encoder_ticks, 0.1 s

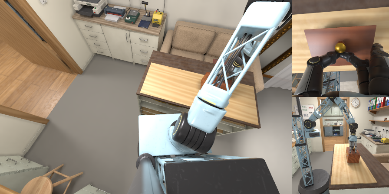R joints 29 45 -23 104 27 37 49, 517 -472 166, 0 0 -100, -45 -89 0, 0, tips 0 -10 172, 30 103 173, 0 5 171, -30 95 176. Torso joints 662. Camera 0 201 952, 43 -2 -90, -5 -100 0
2373,2556,1786,3233,2357,2467,2605,0,0,-10,172,30,103,173,0,5,171,-30,95,176,662

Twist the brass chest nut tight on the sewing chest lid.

2373,2558,1786,3229,2357,2469,2606,6,0,-14,176,30,125,156,0,16,178,-30,124,157,662
